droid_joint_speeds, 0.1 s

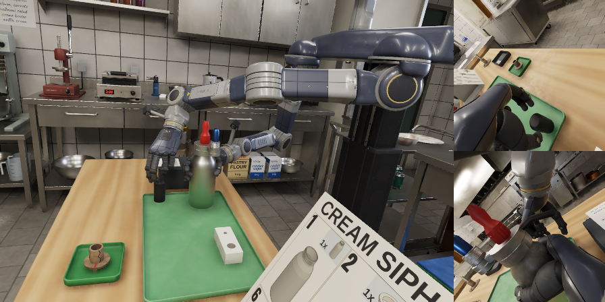R joints 87 19 -120 99 32 -7 67, 481 21 957, 28 94 -18, 96 -28 2, 62, tips 16 11 124, 21 93 126, 5 83 124, -13 89 121, -27 96 106. L joints -22 84 -110 31 70 -90 116, 599 -36 927, 0 0 -100, -51 -86 0, 48, tips 15 -16 124, 24 -78 125, 6 -78 125, -10 -40 66, -21 -39 60. Torso joints 621. Base. Camera 664 758 1266, -30 -90 -30, -95 29 9

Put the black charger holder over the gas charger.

[0.00, 0.00, 0.00, 0.00, 0.00, 0.00, 0.00, 0.51, 0.000, 0.000, 0.000, 0.000, 0.000, 0.000, 0.000, 0.000, 0.000, 0.000, 0.000, 0.000, 0.000, 0.000, 0.000, 0.02, -0.07, 0.00, 0.02, -0.03, 0.05, 0.04, 0.50, 0.000, 0.000, 0.000, 0.000, 0.000, 0.000, 0.000, 0.000, 0.000, 0.000, 0.000, 0.000, 0.000, 0.000, 0.000, -0.001, 0.000, 0.000, 0.00]
